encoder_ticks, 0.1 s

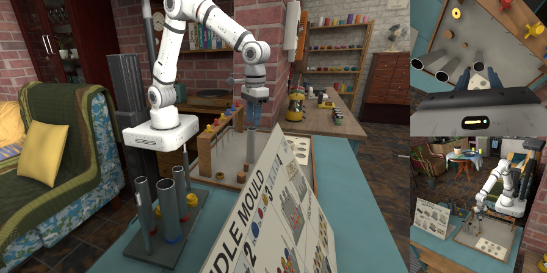R joints 17 21 104 0 55 124, 542 -144 179, 0 0 -100, -63 78 0, 41. Torso joints 502. Base. Camera 667 -841 416, -38 84 -39, 92 40 -5
2238,2284,3231,2050,2674,3462,41,502,0,0,2048

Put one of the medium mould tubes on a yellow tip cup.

2239,2299,3249,2051,2644,3461,41,502,0,0,2048
